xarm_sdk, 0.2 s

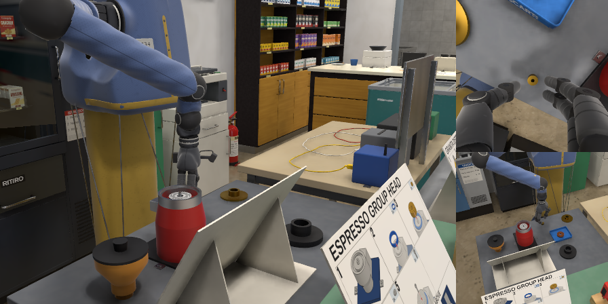R 567 -201 59, -1 0 -100, 60 -80 -1, 43, tips 0 -33 177, 15 33 178, -15 32 178. Base. Camera 1568 -1038 588, -68 68 -28, 71 71 0
arm.set_servo_cartesian([567.1, -200.6, 58.9, -179.7, 0.2, 37.2])
arm.set_gripper_position(242)
arm.move_thumb(0.0, -33.3, 176.8)
arm.move_index(15.2, 32.7, 177.8)
arm.move_middle(-15.2, 32.4, 177.9)
base.move(0.0, 0.0, 0.0)

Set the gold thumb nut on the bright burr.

arm.set_servo_cartesian([567.3, -200.5, 48.2, -179.7, 0.2, 37.2])
arm.set_gripper_position(205)
arm.move_thumb(0.0, -27.3, 175.3)
arm.move_index(15.2, 29.2, 177.3)
arm.move_middle(-15.2, 28.4, 177.4)
